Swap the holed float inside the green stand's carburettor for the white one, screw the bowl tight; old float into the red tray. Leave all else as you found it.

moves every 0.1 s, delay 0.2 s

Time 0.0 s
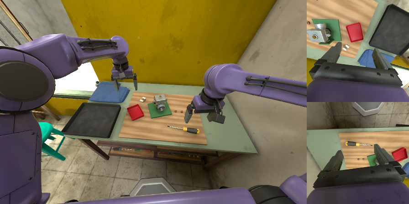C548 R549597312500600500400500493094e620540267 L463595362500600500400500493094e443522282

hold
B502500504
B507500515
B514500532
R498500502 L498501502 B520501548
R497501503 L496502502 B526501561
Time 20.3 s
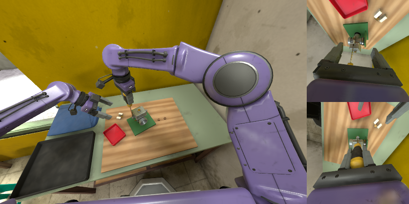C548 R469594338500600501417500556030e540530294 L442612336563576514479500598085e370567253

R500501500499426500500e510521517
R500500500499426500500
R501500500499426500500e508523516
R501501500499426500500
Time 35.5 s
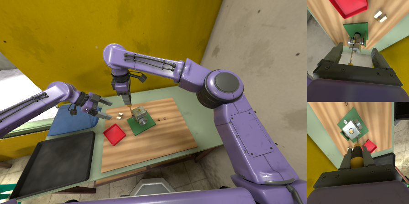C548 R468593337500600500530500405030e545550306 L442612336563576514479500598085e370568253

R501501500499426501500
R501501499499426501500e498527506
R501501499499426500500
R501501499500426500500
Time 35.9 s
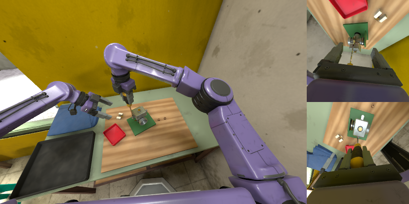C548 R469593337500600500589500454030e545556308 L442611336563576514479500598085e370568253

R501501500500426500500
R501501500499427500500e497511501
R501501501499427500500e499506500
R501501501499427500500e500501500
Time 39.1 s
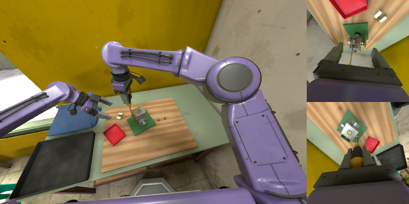C548 R468592338500600500473500404030e542535298 L442612336563576514479500598085e370568253

R501499501500574500500
R501500500500574500500e487487483
R501499500500573500500
R501499500500573500500e491492489
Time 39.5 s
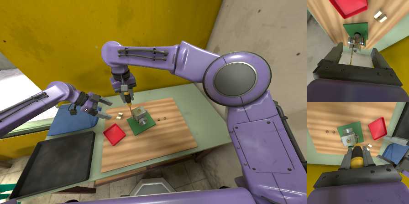C548 R469592338500600500404500472030e537528290 L442611336563576514479500598085e370568253

R501499500500573500500e495495493
R501500500500574500500e499498498
R501500499500573500500e500499499
R501500499500573500500e500499499
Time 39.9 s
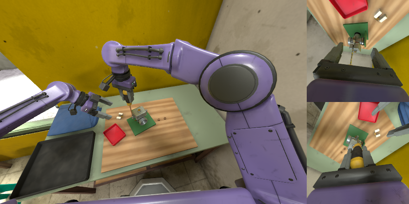C548 R469592338500600500418500557030e535526287 L442611336563576514479500598085e370568253

R501500499500569500500e500499499
R501503499500549500500
R500504500
R500504500500502500500
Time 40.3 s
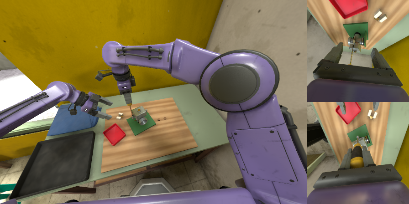C548 R469592338500600500486500599030e535525287 L442611336563576514479500598085e370568253

R500502500500487500500
R500501500500466500500e509506511
R500501500500446500500
R500501500500432500500
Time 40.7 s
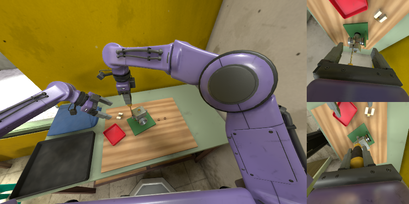C548 R469593338500600500476500597030e535526288 L442611336563576514479500598085e370568253

R500501501499427500500e514515520
R500501501499426500500
R500501501499426500500
R500501501499426501500
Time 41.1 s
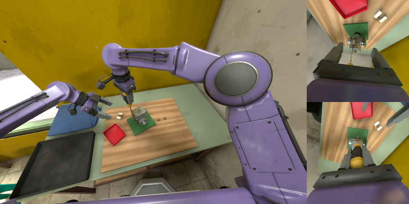C548 R469593338501600500411500546030e540531294 L442612336563576514479500598085e370568253

R500501500499426500500
R499501500500426500500e508520515
R499501499500426500500
R500501499499426500500e508523514
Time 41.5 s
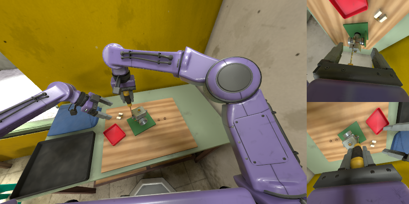C548 R468593338500600500409500459030e543536299 L442612336563576514479500598085e370568253

R500501500499426501500
R500501499499427501500e506524513
R500501499499427500500
R500501499500426500500e503525511
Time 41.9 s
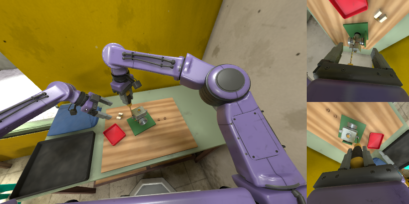C548 R468593338500600500475500403030e545544303 L442611336563576514479500598085e370568253

R500501499499426500500
R501501499499426501500e501527510
R501501499499427501500
R501501499499426501500e498529508
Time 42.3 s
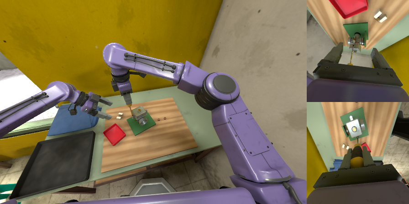C548 R468593337501600500560500420030e545551307 L442611336563576514479500598085e370568253

R501501499499426500500
R501501499500426500500e495528505
R501501500500427500500
R501501500499426500500e497516501
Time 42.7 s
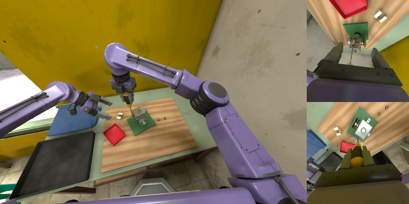C548 R469593337500600500600500497030e544561309 L442611336563576514479500598085e370568253

R501501500499426500500e497507501
R501501500499426500500e500502500
R501501500500426500500e499502501
R500501501499426500500
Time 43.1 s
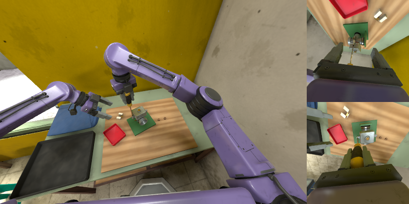C548 R469593338500600500564500576030e543565309 L442612336563576514479500598085e370568253

R500501501499431500500
R500501500500452500500
R500501500500475500500
hold
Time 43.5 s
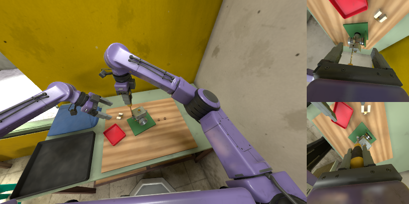C548 R469593338500600500495500600030e543567309 L442612336563576514479500598085e370568253

hold
hold
R500498500500506500500
R501496499500515500500
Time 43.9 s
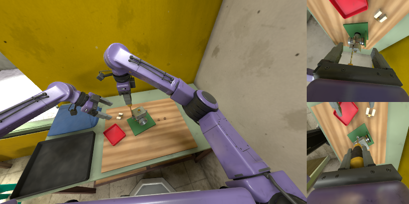C548 R469593338500600500481500598030e542569309 L442612336563576514479500598085e370568253

R501495499500536500500
R501496499500555500500e507480499
R500497499500568500500e506477498
R500499499500572500500
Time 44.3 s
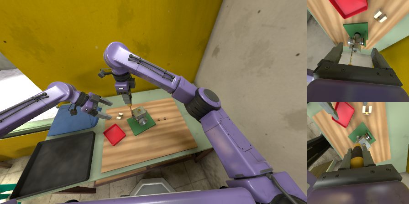C548 R469592338500600500517500599030e543564309 L442612336563576514479500598085e370568253

R500499500500573500500e506474496
R500499500500574500500
R499499499500574500500e502476494
R499499499500574500500
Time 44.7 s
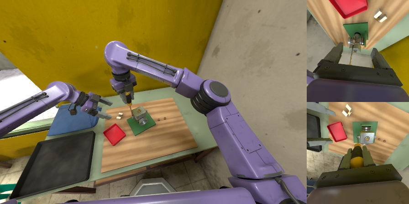C548 R469592337500600499587500549030e545555308 L442612336563576514479500598085e370568253

R499500499500573500500e500478492
R500499500500573499500
R500499500500573499500e497478489
R500499501500574499500
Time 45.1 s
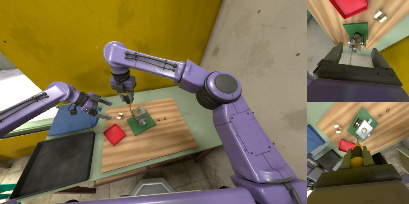C548 R469592337500600499593500462030e545547305 L442612336563576514479500598085e370568253

R499499500501574500500e495479488
R500499501501574500500
R500499500500573500500
R501499501500573500500e492482486
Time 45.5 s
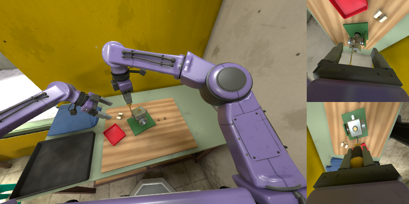C548 R468592337500600500528500404030e544539300 L442612336563576514479500598085e370568253

R500500500500573500500
R500500501500573500500
R501500500500573500500e489484484
R501499501500573500500
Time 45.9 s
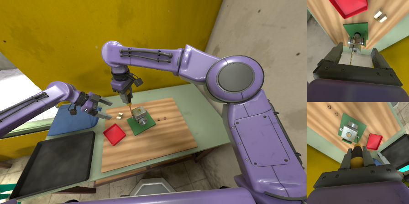C548 R468592338500600500443500418030e540532295 L442611336563576514479500598085e370568253

R501499500500574500500
R501499500500574500500e487488483
R501499500500574500500e491492488
R501500500500573500500e496496494
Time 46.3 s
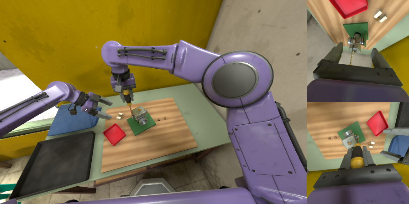C548 R468592338500600500402500483030e537528290 L442611336563576514479500598085e370568253

R501500500500573500500e498498498
R501500500500573500500e499499499
R501500499500573500500e499498498
R501500499500569500500e500499499
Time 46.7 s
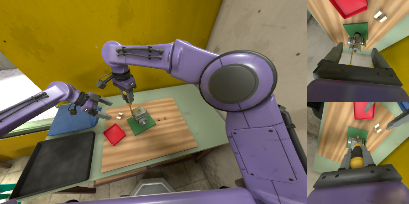C548 R469592338500600500433500574030e535526287 L442611336563576514479500598085e370568253

R501502499500549500500
R501504500
R500504500500502500500
R500503500500487500500e504504506
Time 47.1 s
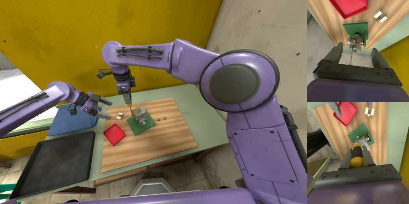C548 R469592338500600500491500600030e535525286 L442611336563576514479500598085e370568253

R500501500500465500500
R500501500500446500500
R500501500500432500500e513512518
R500501501499427500500
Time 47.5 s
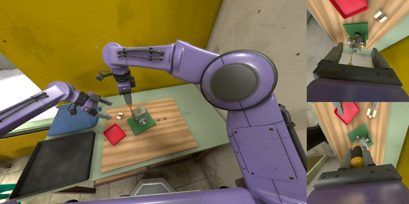C548 R469593338500600500459500591030e537527289 L442611336563576514479500598085e370568253

R500501501499426500500e514518521
R500501501499426500500
R500501500499426500500
R500501500499426500500
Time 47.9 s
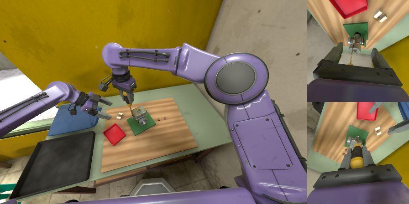C548 R469593338500600500403500526030e541533296 L442612336563576514479500598085e370568253

R500501500500426500500
R500501500500426500500e507520514
R500501499499426500500
R500501500499426500500e506525514
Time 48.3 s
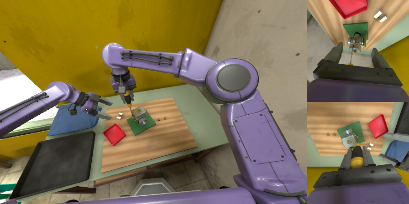C548 R469593338500600500420501440030e543538300 L442612336563576514479500598085e370568253

R500501499499426500500
R500501499499426501500e505526513
R501501499499426501500
R501501499499426501500e502526511
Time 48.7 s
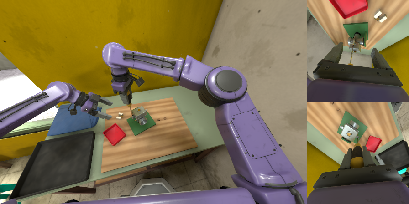C548 R468593338501600500485500401030e545544303 L442611336563576514479500598085e370568253

R501501499499426500500
R500501499500426500500e498527508
R501501499500426500500
R501501499499426500500e497528505
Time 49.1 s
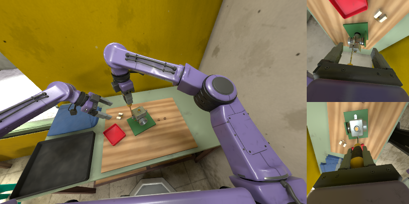C548 R469593337500600500568500427030e545552307 L442612336563576514479500598085e370568253

R501501500499426500500
R501501500499426500500
R501501500499426500500e498515501
R501501500500426501500e499508502
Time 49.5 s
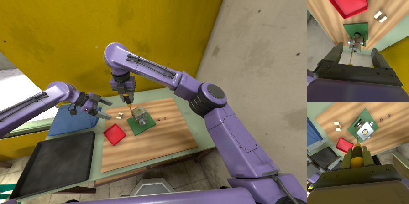C548 R469593337500600500598500519030e544562309 L442611336563576514479500598085e370568253

R501501500500426500500e499503501
R501501500499426500500e500502500
R500501501499427500500e498502500
R500501501499431500500
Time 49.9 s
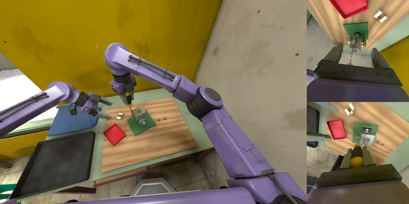C548 R469593338500600500546500589030e543565309 L442612336563576514479500598085e370568253

R500501500500451500500
hold
R500501500500493500500
R500501500
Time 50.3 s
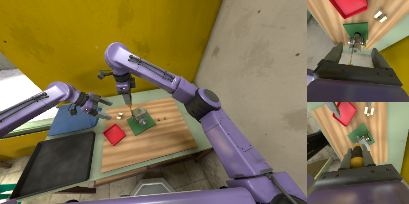C548 R469593338500600500483500599030e543567309 L442612336563576514479500598085e370568253

hold
R500501500500501500500
R500498500500506500500
R500496500500515500500
R500495499500535500500
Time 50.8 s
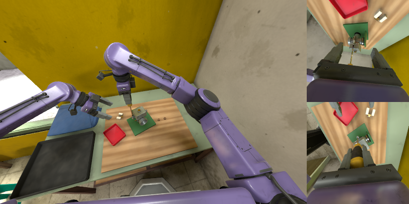C548 R469593338500600500482500598030e543567309 L442612336563576514479500598085e370568253

R500496499500554500500e506478498
R501497499500568500500e507476497
R501498499500573500500
R500499499500574500500e505475495
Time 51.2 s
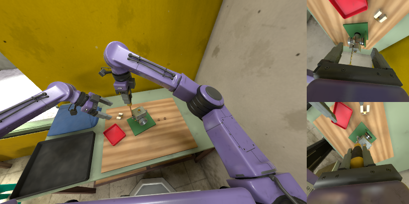C548 R469592337500600500527500596030e544560309 L442612336563576514479500598085e370568253

R499499499500573500500
R499500499500573500500e501476493
R500499500500573500500
R500499500500574500500e499477490
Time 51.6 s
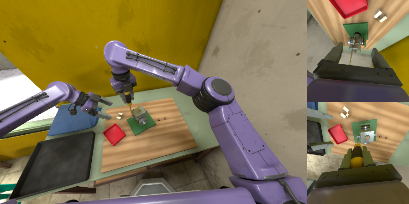C548 R469592337500600500592500539030e546551306 L442612336563576514479500598085e370568253

R500499500500574500500
R499500500500573499500e495479488
R499499500500573499500
R499499500500573500500e493480488
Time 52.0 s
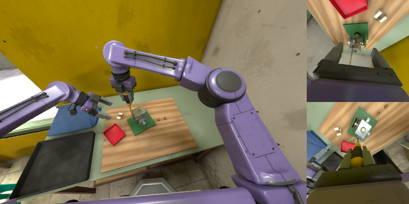C548 R469591337500600500588500452030e545542303 L442611336563576514479500598085e370568253

R500499501500574500500
R500500501500574500500
R501499501500573500500e491482485
R501499501500573500500
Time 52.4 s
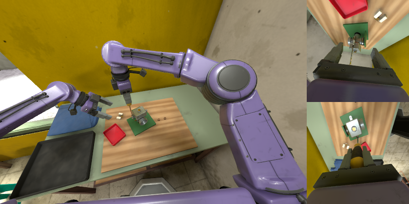C548 R468592337500600500517500402030e542535298 L442611336563576514479500598085e370568253

R501499500500573500500
R501500500500574499500e488486484
R501499500500573499500
R501499500500573500500
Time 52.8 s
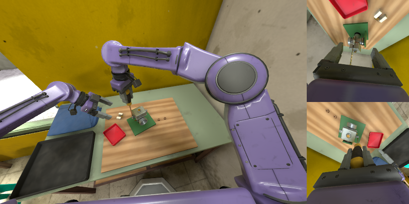C548 R468591338500600500443500418030e540530293 L442611336563576514479500598085e370568253

R501499501500573500500e490491486
R501500500500574500500e494496492
R501500500500574500500e498499497
R501500500500573500500e500499498
